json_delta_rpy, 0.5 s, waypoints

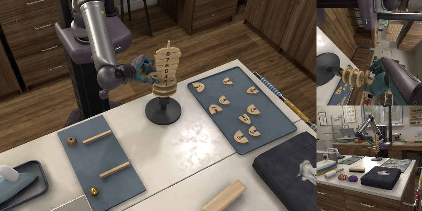R 490 82 1092, 27 77 -58, -94 35 2, 21, tips 14 25 124, 15 78 125, 6 44 64, -10 43 57, -22 42 52. Base. Camera 1256 -367 1950, -56 34 -75, 51 86 1

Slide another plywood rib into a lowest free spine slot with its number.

{"arm": {"position": {"x": -0.9, "y": 0.8, "z": -0.7}, "grip": 0.29, "thumb": {"thumb_x": -0.1, "thumb_y": -5.0, "thumb_z": 0.0}, "index": {"index_x": 0.0, "index_y": 4.4, "index_z": -0.2}, "middle": {"middle_x": 0.0, "middle_y": 0.9, "middle_z": -1.3}, "ring": {"ring_x": 0.5, "ring_y": 0.5, "ring_z": -1.4}, "little": {"little_x": 0.3, "little_y": 0.2, "little_z": -1.0}}, "base": {"forward": -0.1, "left": 0.0, "turn_left": 0.0}}
